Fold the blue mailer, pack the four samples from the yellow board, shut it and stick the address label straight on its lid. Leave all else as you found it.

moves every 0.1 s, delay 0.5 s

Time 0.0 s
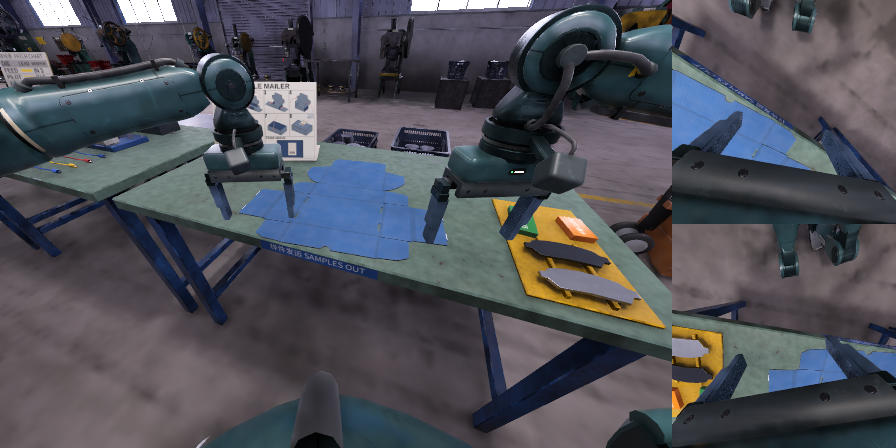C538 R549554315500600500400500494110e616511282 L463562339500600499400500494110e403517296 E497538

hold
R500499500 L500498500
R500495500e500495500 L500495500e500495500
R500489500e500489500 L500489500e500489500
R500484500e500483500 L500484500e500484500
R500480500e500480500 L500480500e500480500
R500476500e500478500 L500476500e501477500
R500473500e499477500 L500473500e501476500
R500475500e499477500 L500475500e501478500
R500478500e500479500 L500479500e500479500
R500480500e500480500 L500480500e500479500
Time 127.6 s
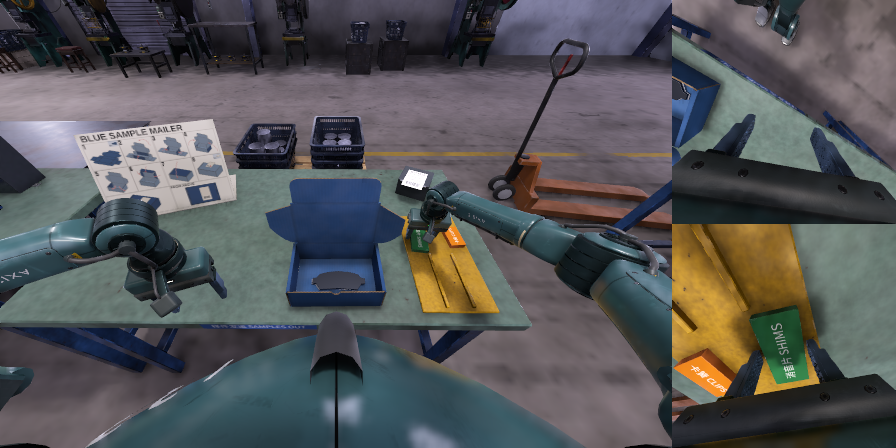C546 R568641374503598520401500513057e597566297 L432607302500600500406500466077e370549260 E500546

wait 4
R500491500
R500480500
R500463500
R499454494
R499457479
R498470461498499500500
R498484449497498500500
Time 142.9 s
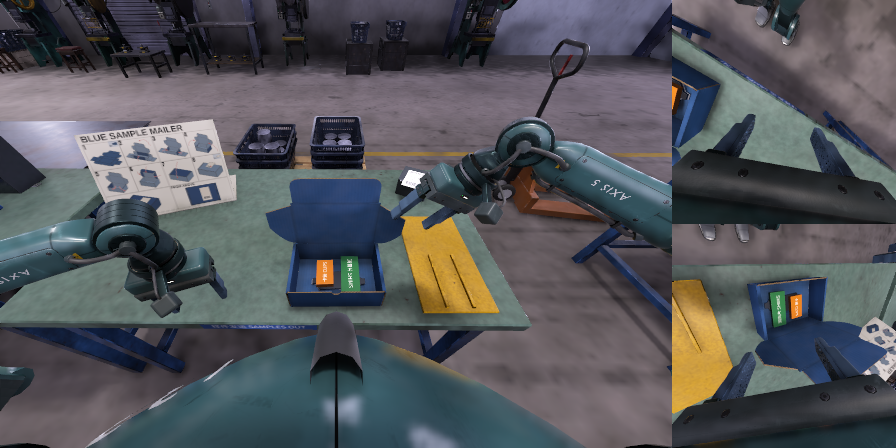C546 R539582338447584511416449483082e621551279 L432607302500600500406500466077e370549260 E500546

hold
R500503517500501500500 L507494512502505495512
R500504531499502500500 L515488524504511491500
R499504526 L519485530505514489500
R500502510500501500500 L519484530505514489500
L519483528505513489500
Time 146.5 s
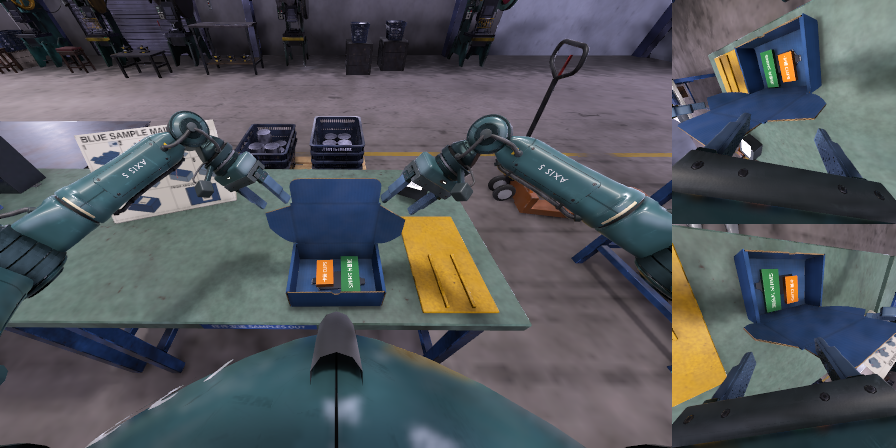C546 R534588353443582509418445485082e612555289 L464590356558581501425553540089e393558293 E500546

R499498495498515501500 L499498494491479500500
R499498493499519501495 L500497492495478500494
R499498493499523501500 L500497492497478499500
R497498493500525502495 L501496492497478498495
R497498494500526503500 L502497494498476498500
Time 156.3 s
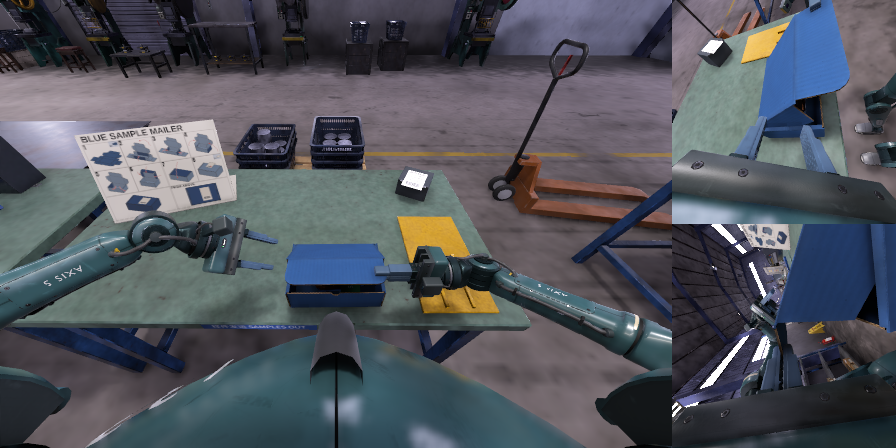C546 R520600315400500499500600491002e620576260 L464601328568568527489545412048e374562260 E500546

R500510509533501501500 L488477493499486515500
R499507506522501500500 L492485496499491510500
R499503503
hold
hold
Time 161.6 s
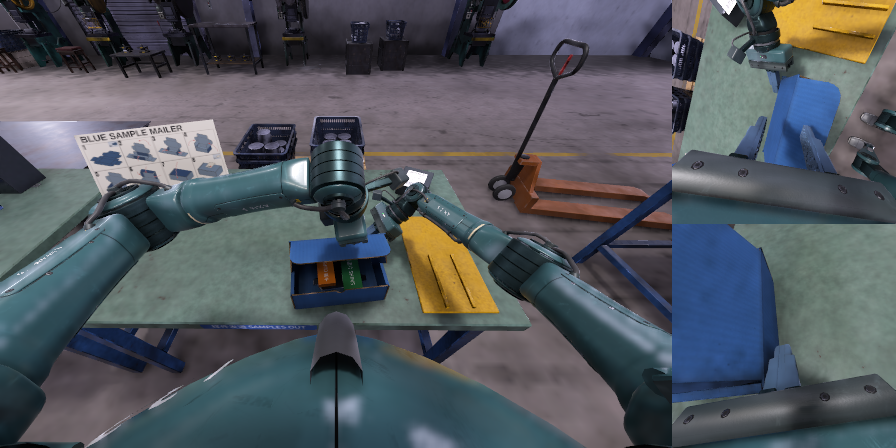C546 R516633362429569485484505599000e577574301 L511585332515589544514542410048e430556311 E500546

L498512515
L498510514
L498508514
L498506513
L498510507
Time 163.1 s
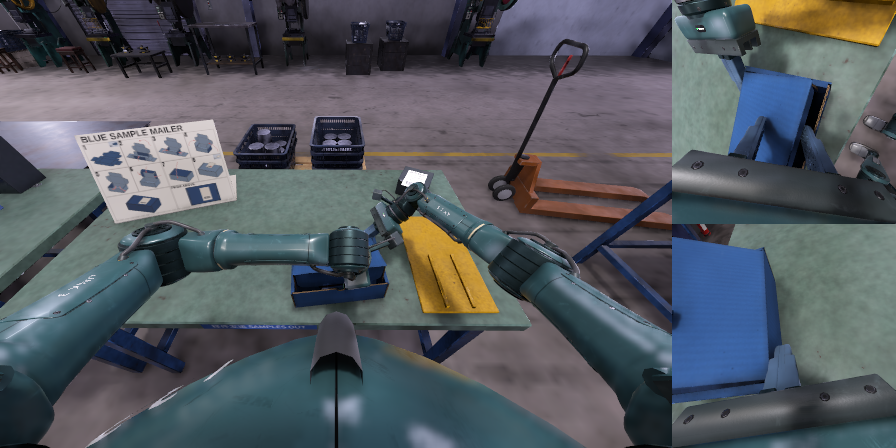C546 R516632362429569485484505599000e577574302 L514617330516588544514542410049e430570306 E500546

R548471512 L503517484
R551471507 L501523494
R547473506 L500522499
R529484503 L500519500
R511495501 L500514501
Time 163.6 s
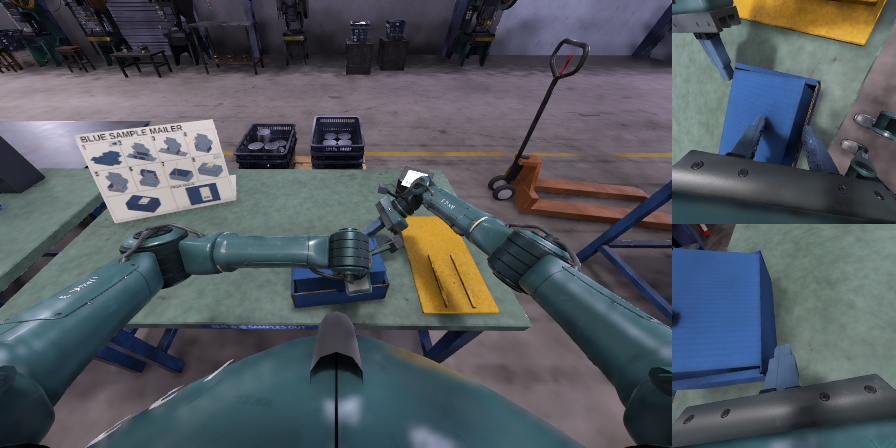C546 R523628367429569485484505599000e576570304 L514618324516592537514535407052e430571305 E500546

L500508501
hold
R500501501
hold
hold
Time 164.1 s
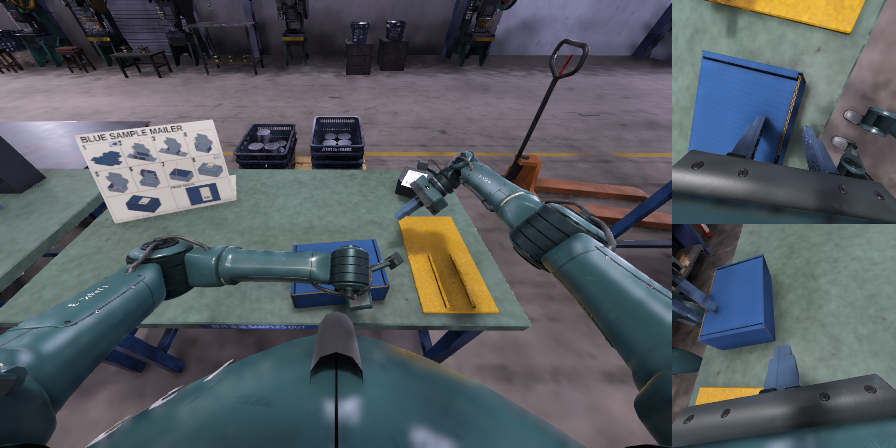C546 R545615372429569485484505599000e582561307 L515627320517593533513531406052e431576303 E500546

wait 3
R500502502
hold
hold
R501501501
hold
R501500500499500500533 L499506500
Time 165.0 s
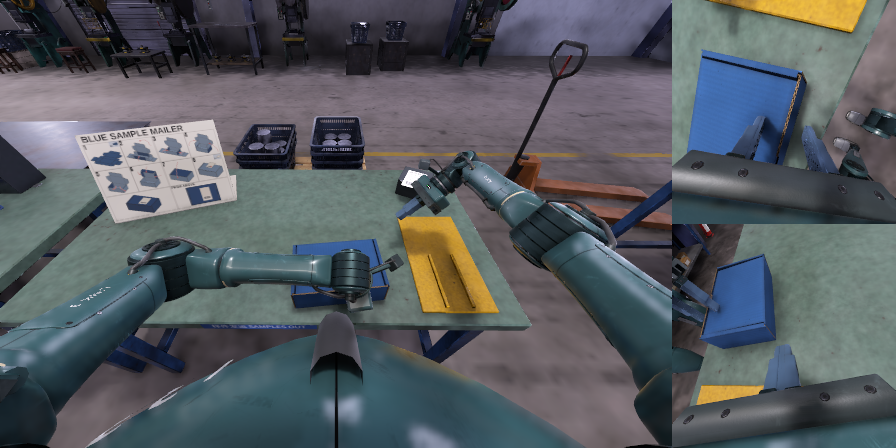C546 R546615372430569485484505599000e582561307 L515627320517592535514533407052e431576303 E500546

R505499493498503501500 L499500500
R510496484497505501500 L499494500
R514495478496507501500 L500487500
R512492477495507501500 L500482500
R515492471494509502500 L493477496
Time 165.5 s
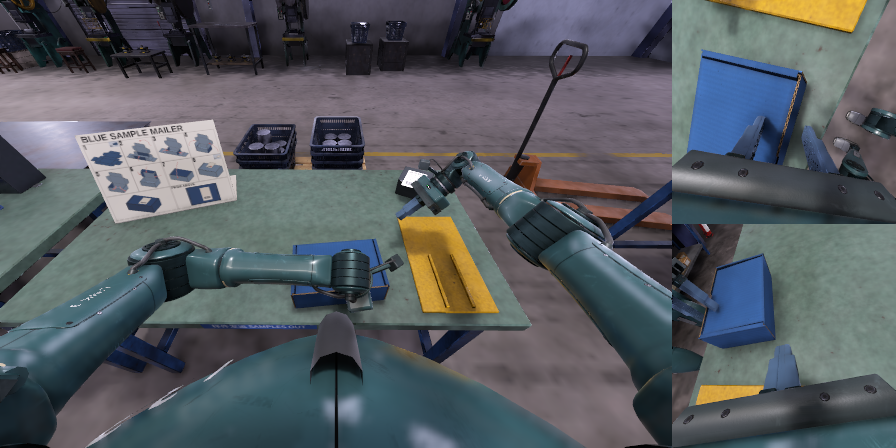C546 R546615372430569485484505599000e580560308 L515627320517592535514533407052e431576303 E500546

R521490461492512503500 L484471490500501500487
R526488454491514503500 L471474488499508502500
R527486452490515503500 L457484489498517505500
R526487453490515503500 L448493491497524507500
R526487454490515503500 L446495491496526508500
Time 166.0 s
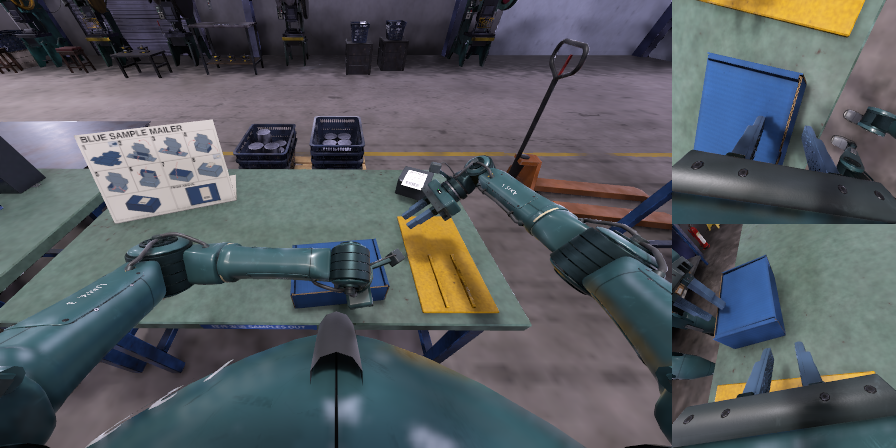C546 R550613364427568487493511599033e597565297 L515623320517593533514531406052e431574304 E500546

R526487454491514503500 L447495491496526508500
R527487454491514503500 L447494491496526508500
R527487454490515503500 L446494491497526508500
R526487454490515503500 L446495491497526508500
R527488456489515505500 L446495490496526508500
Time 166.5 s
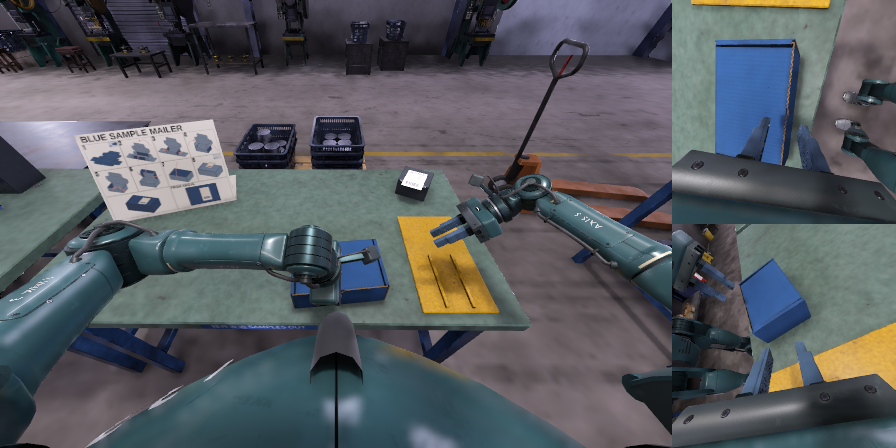C546 R563607341422563496516526595033e622564271 L498613314518594527492529405039e413566302 E500546

R528490458488517507500e500442467 L445494491496526508500
R528493466486520511500 L446494491497526508500
R527495475485522515500 L446495491497526508500
R525499483484521517500 L445495492496526508500
R523501490484521518500 L446494493496526508500
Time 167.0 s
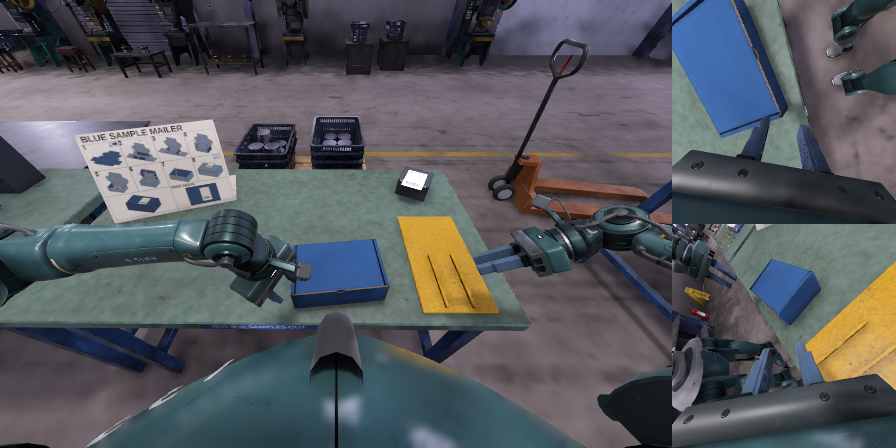C546 R577600318420560507539543582033e635541244 L470610310515598514446520418039e388554289 E500546

R521503494485521519500 L462496495498519506500
R521504497485521519500 L483498497
R521505499485520519500
R521506500485520519500
R521506499485521519500
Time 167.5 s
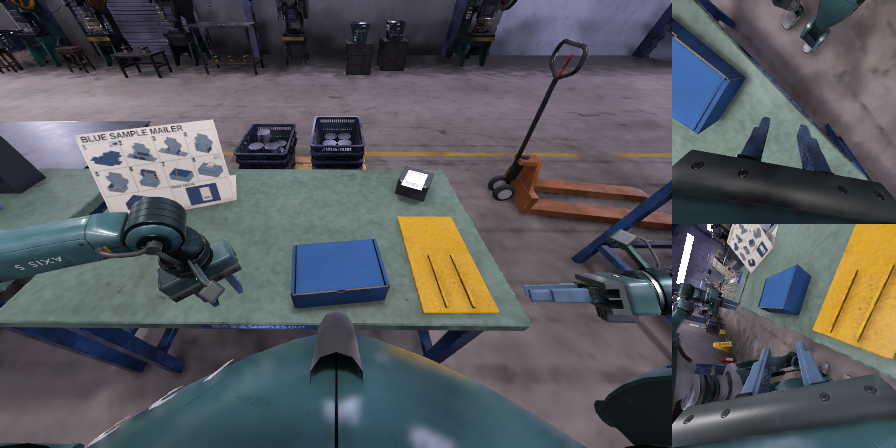C546 R591596301415546523551570550033e634521232 L442606305505600503413506451039e373544269 E500546

R521506499485521519500
R522506499485520520500
R522506500485520519500
R516505500489515513500
R507502499496507506500
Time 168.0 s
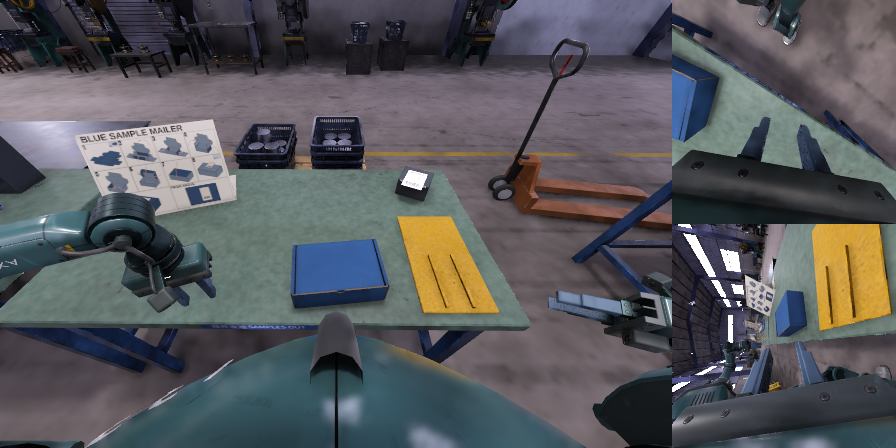C546 R602598299415526546534593510033e634522232 L432605303501600500406501466039e369542261 E500546

hold
R500500500500500500500
hold
hold
hold
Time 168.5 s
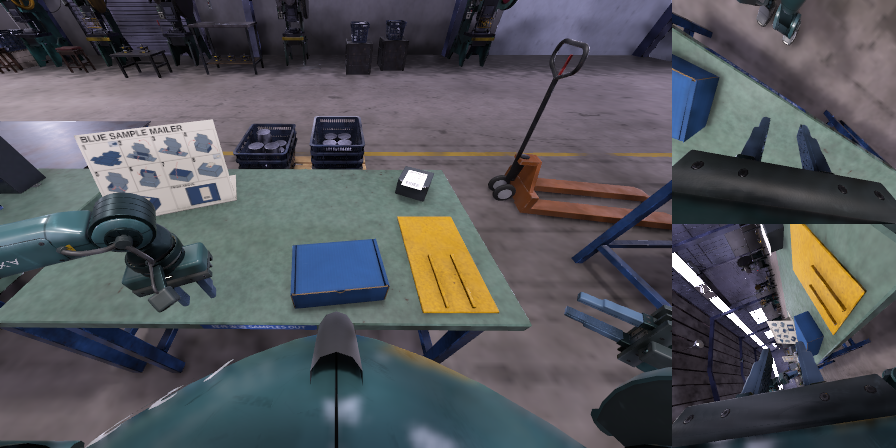C546 R613602299429516569501598478033e634524233 L432605303500600500406501466039e369542262 E500546

R499500500
R499499499 L499500500
hold
hold
hold
B500500502
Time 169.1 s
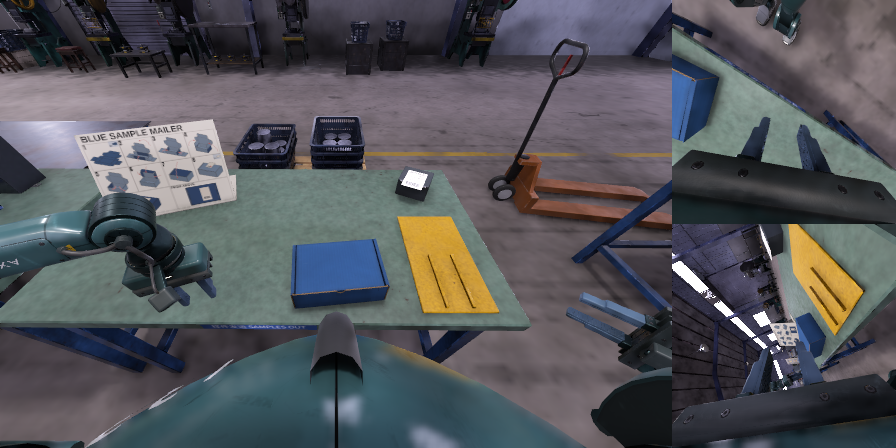C546 R613602298430516569499597478033e634525233 L432605303500600500406501466039e370542262 E500546

B500500510
B499499523
B499497539
B498496552
B498495563
B498495571
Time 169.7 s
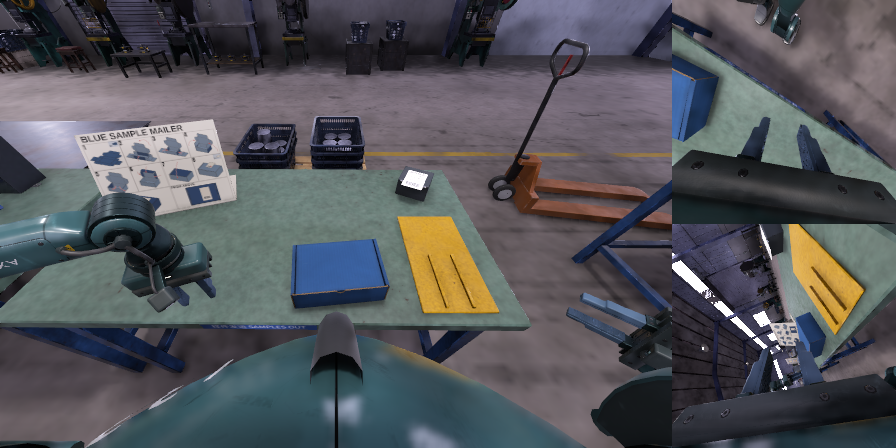C546 R613601298430516569500597478033e634524233 L431605303500600500406501466039e369542261 E500546

B498495575
B498495576
B498495574
B498495568
B498496558
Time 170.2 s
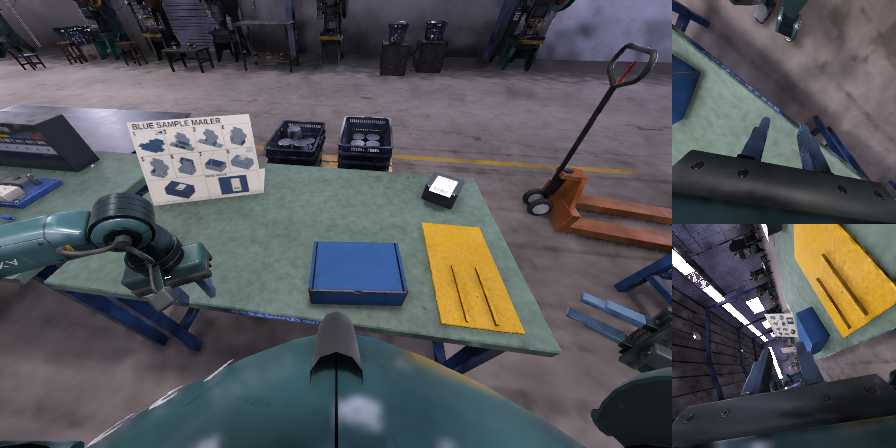C546 R613601298430516569500597478033e634524233 L431605303500600500406500466039e369542261 E500546

B498497547
B499498534
B499499518
hold
hold
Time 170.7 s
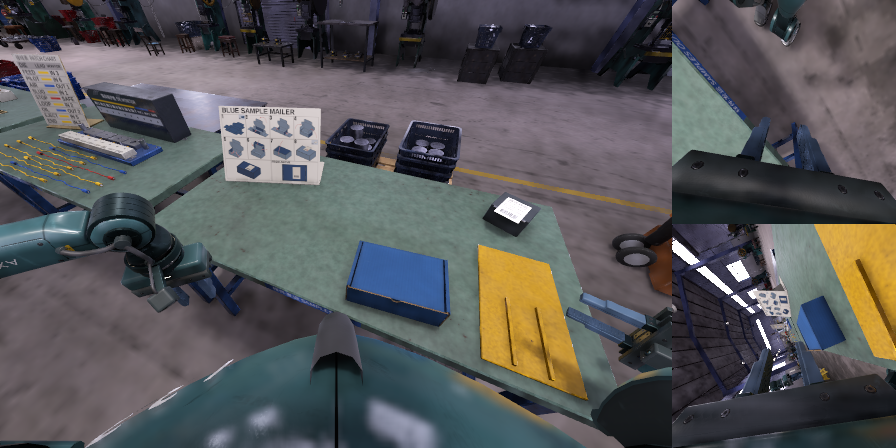C546 R613601298430516569500597478033e634524233 L431605303500600501406501466039e369542261 E500546

hold
hold
R511501512500508500500
R522501524500516500500
R527501530500519499500
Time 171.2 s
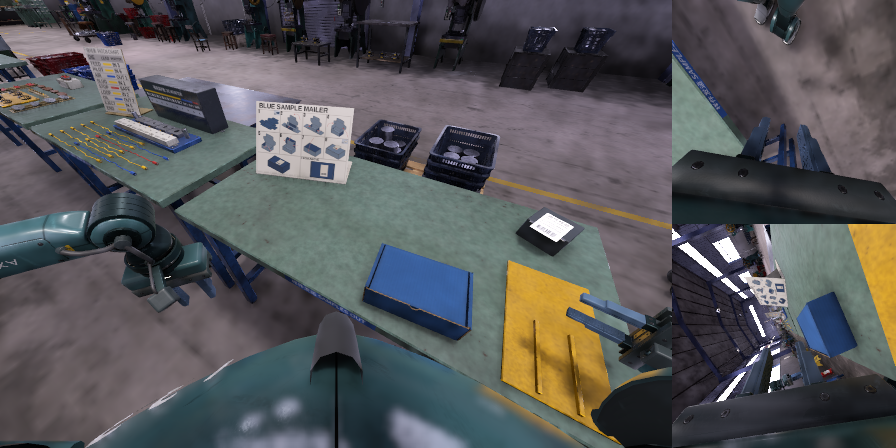C546 R613601298430516569500597478033e634524233 L431605303501600500406501466039e369542261 E500546

R527501530499520499500
R527501529499520499500
R527501528500520500500
R528502528500520499500
R528502528499520499500
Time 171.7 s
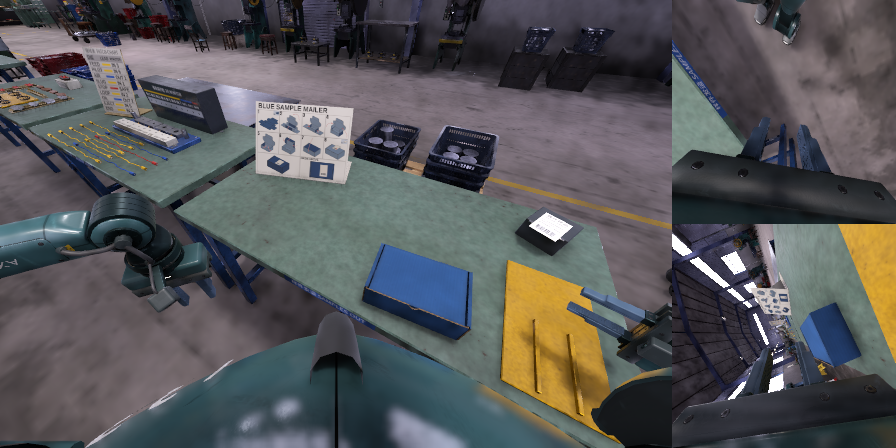C546 R617602303438516577497597478033e634525233 L431605303500600500406501466039e369542261 E500546

R528501527499520499500
R528501527500520500500
R528501527500520499500
R528501527499520499500
R529501526499521499500
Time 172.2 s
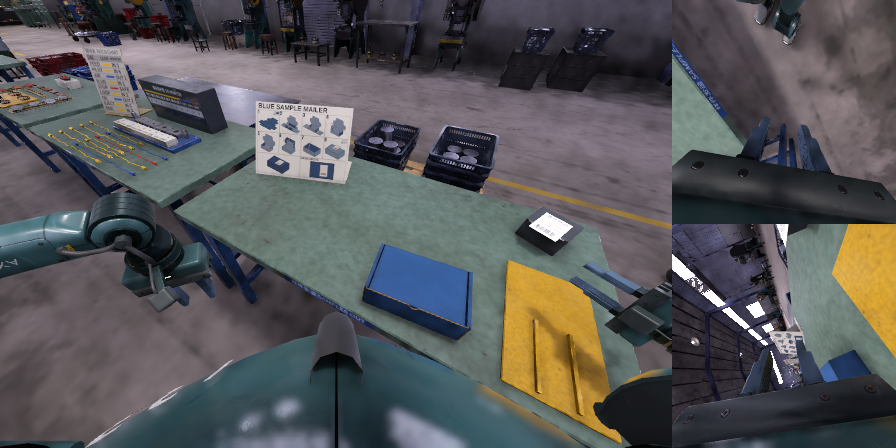C546 R631603318468517593491597479033e635527233 L431605303500600500406501466039e369542261 E500546

R527501524500520499500
R517501515500513499500
hold
R501500500
hold
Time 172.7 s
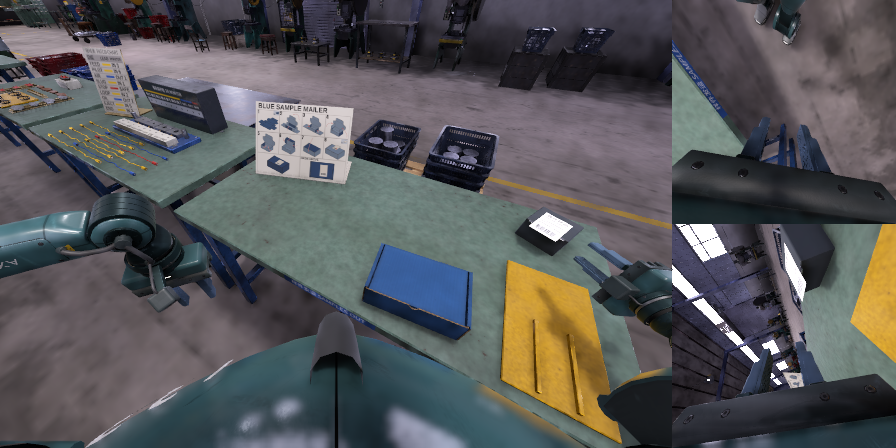C546 R646603332502519598486597482033e635532235 L431605303500600500406501466039e369542261 E500546

hold
hold
hold
hold
R501500500
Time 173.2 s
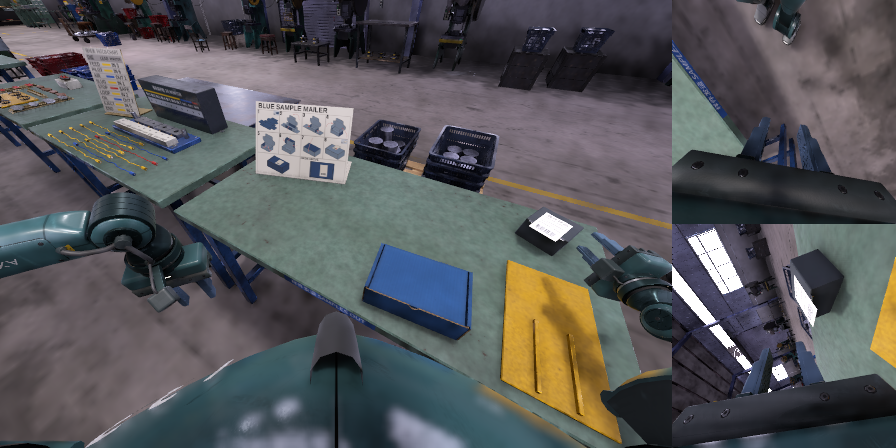C546 R653604339520519596484597484033e635536238 L431605303500600500406501466039e369542261 E500546

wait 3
R501514508
R502528517
R503536521500499501500
R504535522
R504531524
R504526529
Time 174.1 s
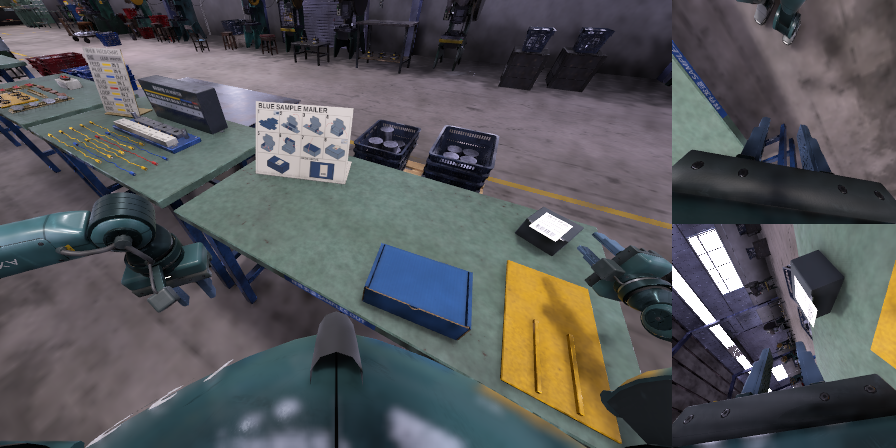C546 R653604339520519596484597484033e635536238 L431605303500600500406501466039e369542261 E500546

R506517534
R507510536
R507504531
R505502523
R503501513
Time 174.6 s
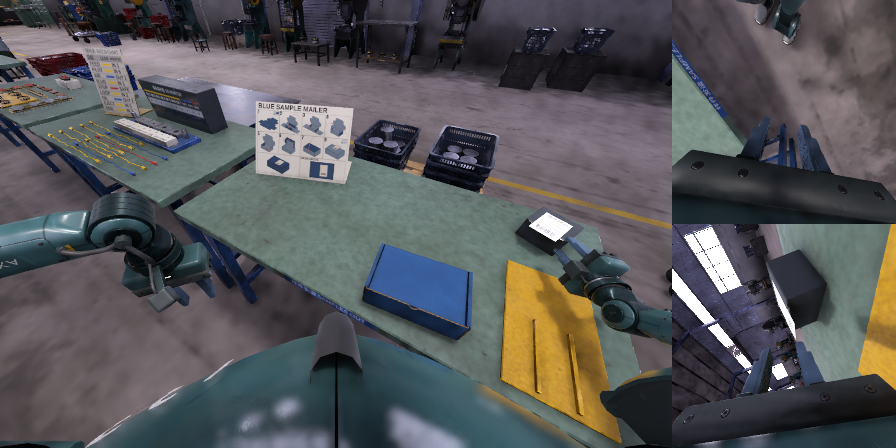C546 R655620349519519596483597485033e632552249 L431605303500600500406501466039e369542261 E500546

hold
hold
R501499499500500500467
hold
hold
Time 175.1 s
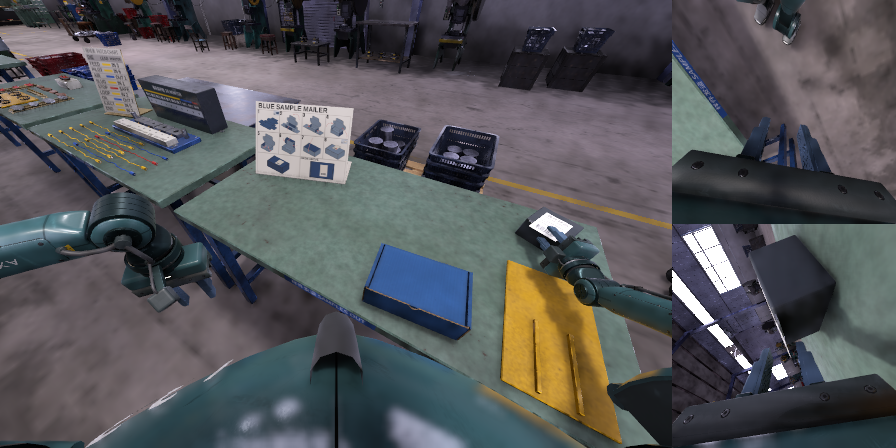C546 R658626365520519596483597485033e626564261 L431605303500600500406501466039e369542261 E500546

hold
hold
hold
hold
hold
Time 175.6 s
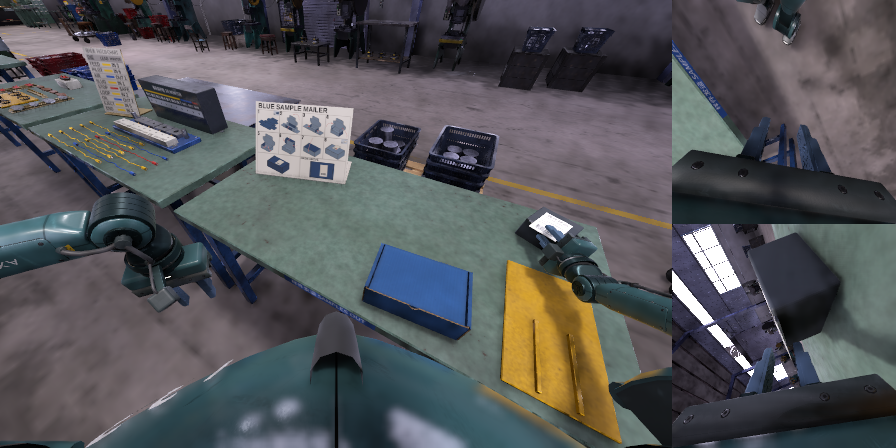C546 R658626366520519596483597484022e625565262 L431605303500600500406501466039e369542261 E500546

hold
R496495498
R493489496
R489481492e513479486
R488472491
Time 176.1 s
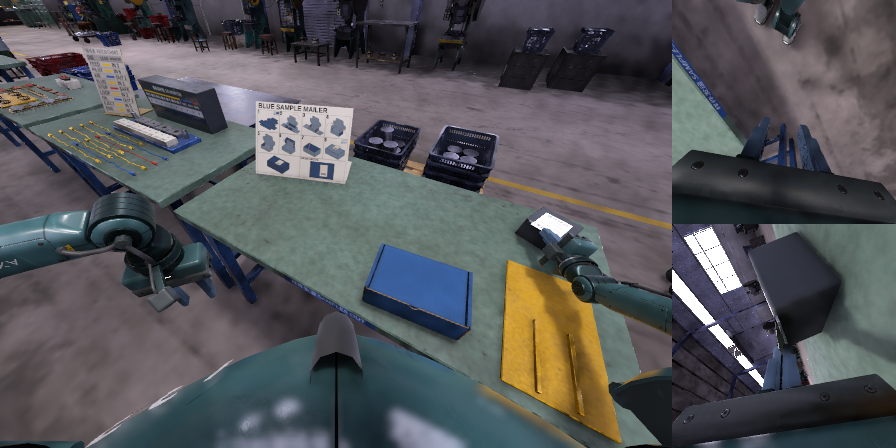C546 R658625366520518596483597485000e625565262 L431605303500600500406501466039e369542261 E500546

R484462489
R482458489
R488471492
R495489498
R499499501
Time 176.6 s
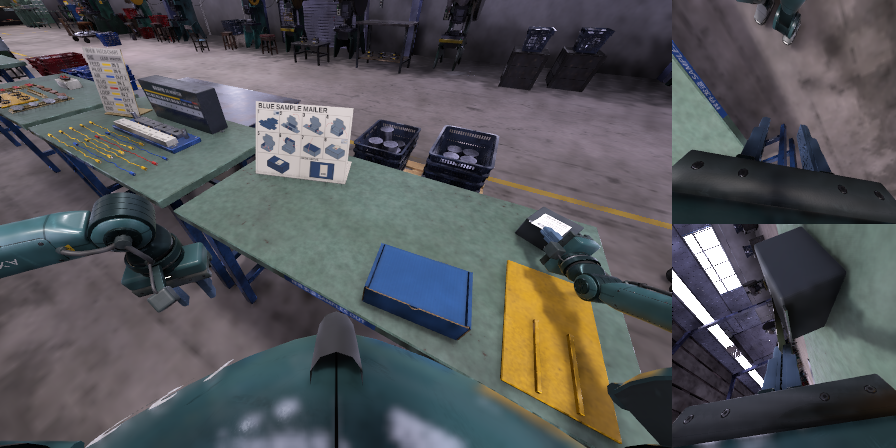C546 R655621365520519596483597484000e628560258 L431605303500600500406501466039e369542261 E500546

hold
R497499498500498500500
R482496487500492500500
R465494475500485500500
R455492469500481500500
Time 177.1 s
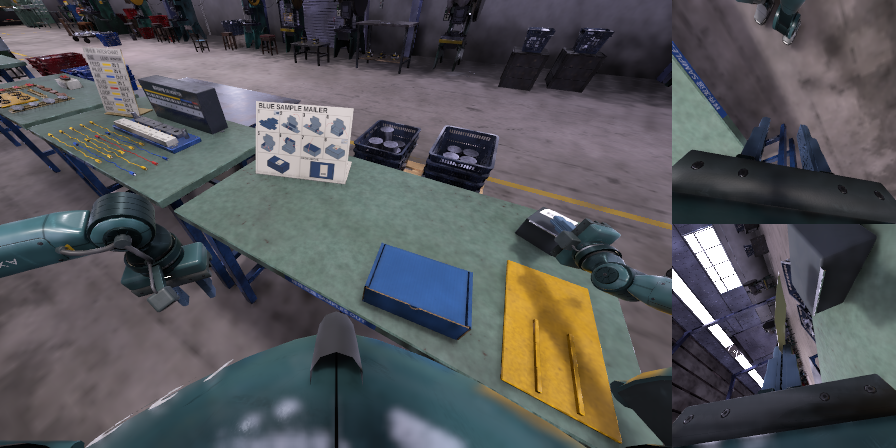C546 R649606361519519596483597484000e633548249 L431605303500600500406501466039e370542261 E500546

R453492467500480501500
R452493467501480501500
R452493467501480501500
R452493466500479501500
R453492466500479501500
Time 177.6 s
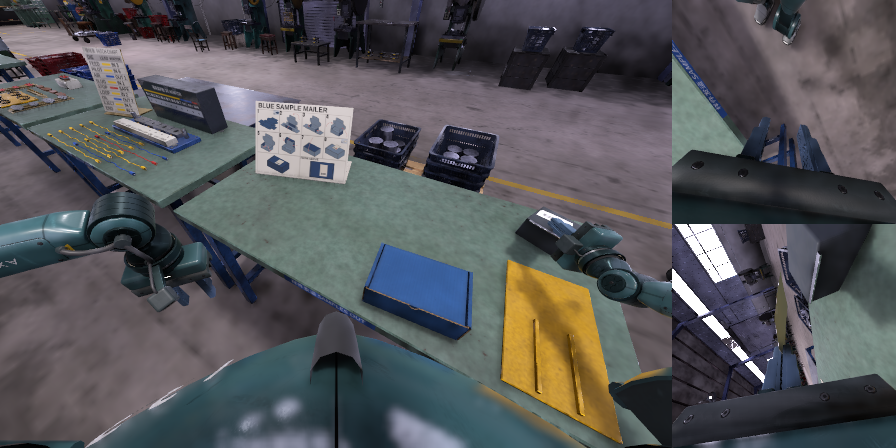C546 R642605356509519598485597483000e634544245 L431605303500600500406500466039e369542261 E500546

R453493465500479501500
R453492465501479501500
R454492464501480501500
R453492464500480501500
R454493464500480501500
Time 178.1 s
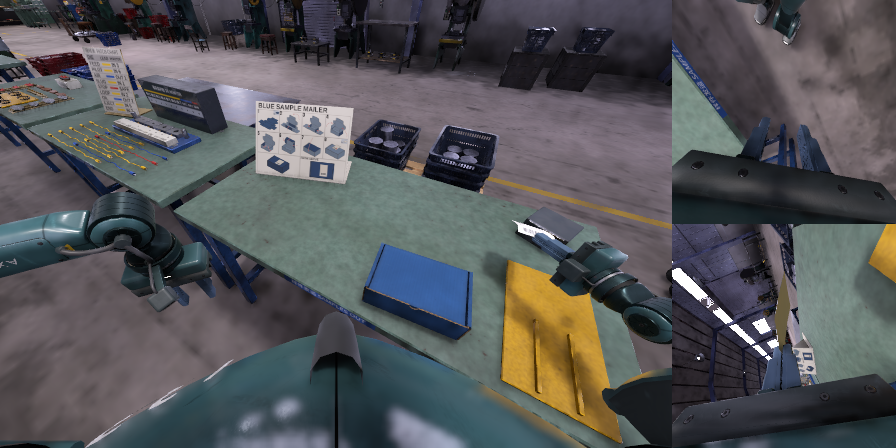C546 R618600338475518595490597479000e635534236 L431605303500600500406501466039e369542261 E500546

R457493466500480501500
R472495478501487500500
hold
hold
R500500500500499501500
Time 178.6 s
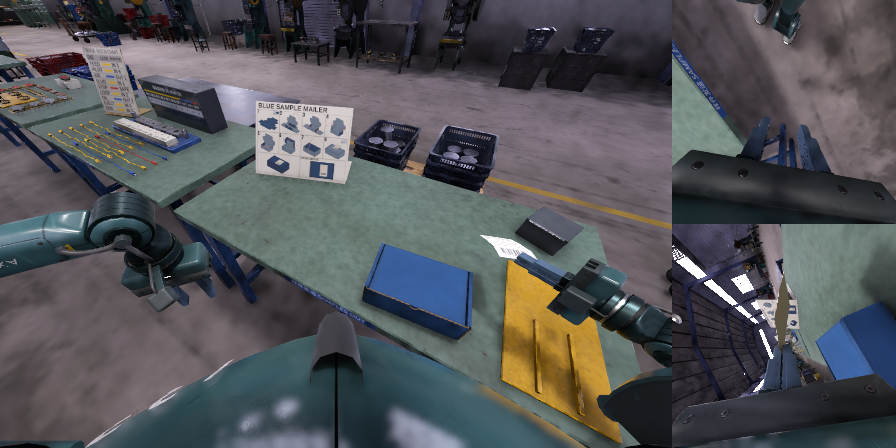C546 R594596320443517581496597477000e634526232 L431605303500600500406501466039e369542261 E500546

hold
hold
B500500499
B500499491
B499497477
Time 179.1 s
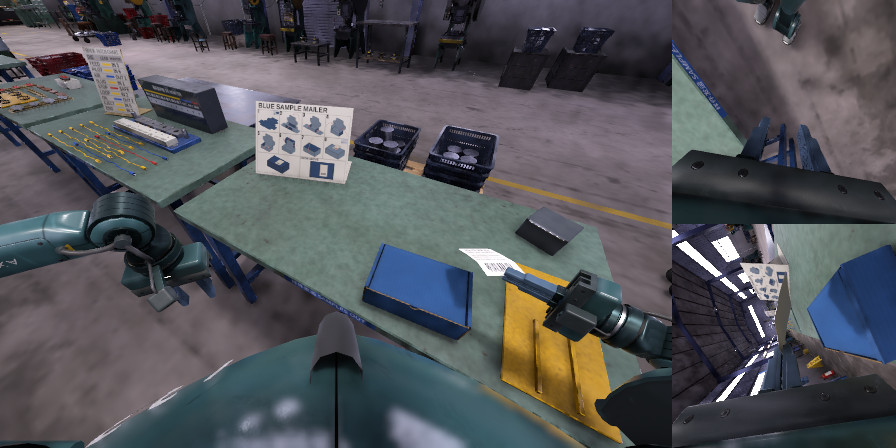C546 R582594311430516569500597478000e634523231 L431605303500600500406501466039e369542261 E500546

B498495461
B497493447
B497491437
B497490430
B497490428
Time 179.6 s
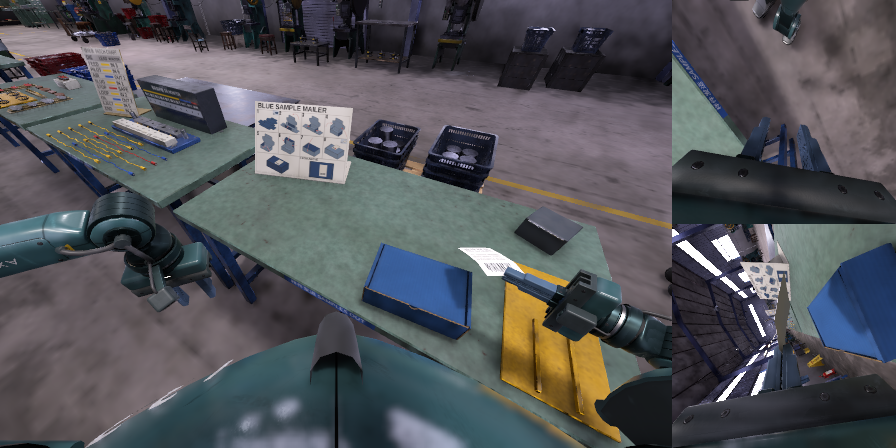C546 R582594311429516569500597478000e634523232 L431605303500600500406501466039e370542261 E500546

B497491430
B497492437
B497493446
B498495460
B499497476
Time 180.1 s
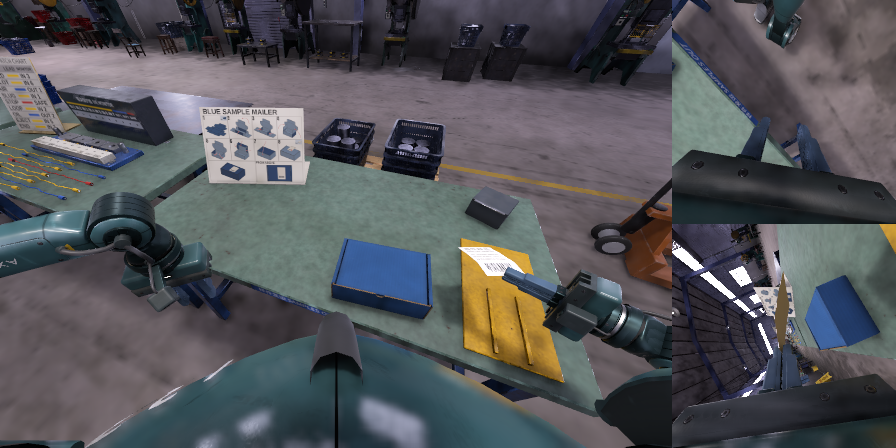C546 R582594311429516569500597478000e634523232 L431605303500600500406501466039e370542261 E500546

hold
hold
hold
hold
hold
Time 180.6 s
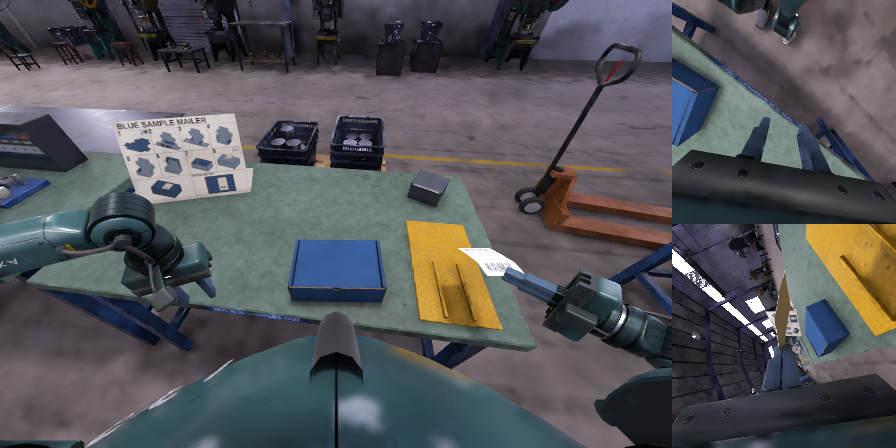C546 R582594311429515569500597478000e634523232 L431605303500600500406500466039e369542261 E500546

R478503507 L512498517501504500500
R456507514 L524497534502507501500
R445509519 L531496543503509501500
R445509518 L531496543503509501500
R445508517 L530495541503509500500
